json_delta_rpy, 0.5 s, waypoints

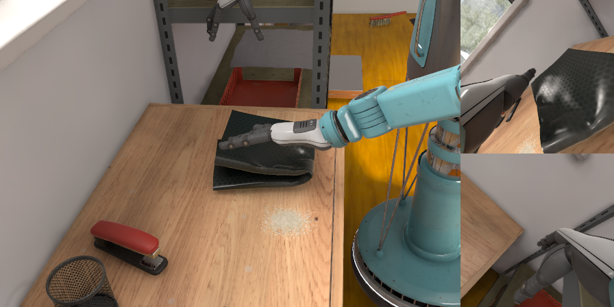R 566 42 961, 0 0 -100, 100 0 0, 96, tips 15 -12 123, 21 106 124, 4 106 125. L 432 398 848, 38 0 -93, -93 -2 -38, 28, tips 55 -104 75, 26 -140 101, 4 -154 102. Camera 333 1090 1411, 20 -78 -60, -98 -20 -8

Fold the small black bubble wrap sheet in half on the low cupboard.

{"right": {"position": {"x": 0.1, "y": -0.1, "z": -0.1}}, "left": {"position": {"x": -100.8, "y": -14.3, "z": -28.8}, "rotation": {"roll": 0.3, "pitch": -3.7, "yaw": -1.1}, "thumb": {"thumb_x": -0.1, "thumb_y": 0.0, "thumb_z": 0.2}, "index": {"index_x": 0.3, "index_y": -2.9, "index_z": -3.9}, "middle": {"middle_x": 0.0, "middle_y": 0.4, "middle_z": 0.4}}}
